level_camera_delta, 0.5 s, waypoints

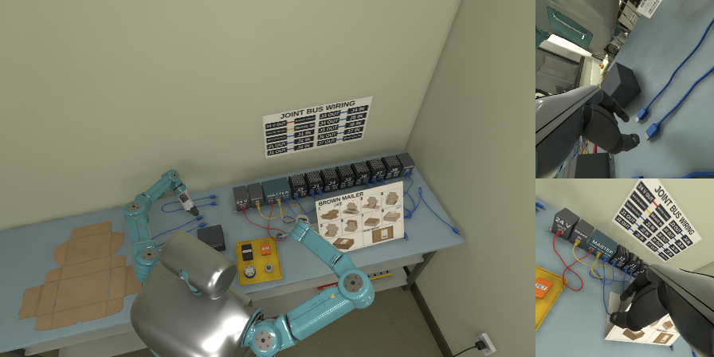R 74 1240 708, 1 100 1, 16 -1 99, 14, tips 15 26 125, 15 68 126, 6 43 74. L -441 1414 952, 28 95 15, -47 0 88, 15, tips 15 -26 124, 15 -68 125, 6 -43 74. Base. Camera 1492, -4 78 63, 100 5 0

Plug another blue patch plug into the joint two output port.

R499501500500503500499t500500500i500500499m500500500 L500561498501504498501t500501500i500501500m500500499 B500500500
